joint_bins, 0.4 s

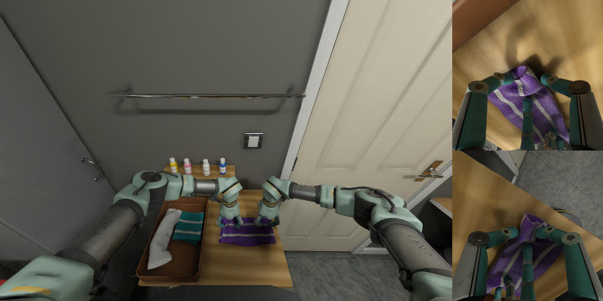R joints 68 33 -96 88 -134 86 35, 504 -182 26, 1 0 -100, -100 1 -1, 33, tips 0 -27 145, 20 11 144, -21 12 145. L joints 75 5 -108 72 -122 79 49, 504 -15 24, 0 0 -100, 100 -1 0, 52, tips 0 34 147, 30 -17 147, -30 -17 146. Torso joints 507. Base. Head 0 35. Camera 116 -1 709, 82 0 -58, 0 -100 0

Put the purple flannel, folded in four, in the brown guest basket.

128 128 128 127 128 128 127 93 128 128 128 128 128 128 128 128 128 128 128 128 127 128 128 127 94 128 128 128 128 128 128 128 128 128 128 128 128 128 128 128
